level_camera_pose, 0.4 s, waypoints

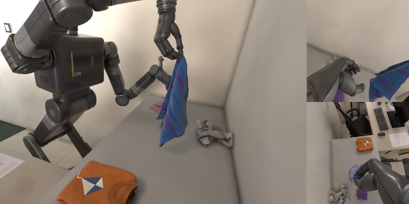R 97 67 590, 65 75 10, -61 59 -53, 0, tips 15 43 122, 21 57 125, 4 56 124, -12 52 122, -27 54 109. L 134 280 824, -7 31 -95, -100 0 7, 38, tips 15 -20 125, 21 -73 125, 4 -73 126, -13 -74 122, -27 -76 109. Base. Camera 1304, 4 40 92, 100 -9 0
R524517398565575510439559447000t500500500i500500500m500500500r500500500l500500500 L533570456493531405400500507038t500500500i500500500m500500500r500500500l500500500 B500500500

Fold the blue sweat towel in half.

R524517397566575509434563459000t502515493i499489495m500496498l500501500 L532570456496531405400500504038i500499500 B499500500
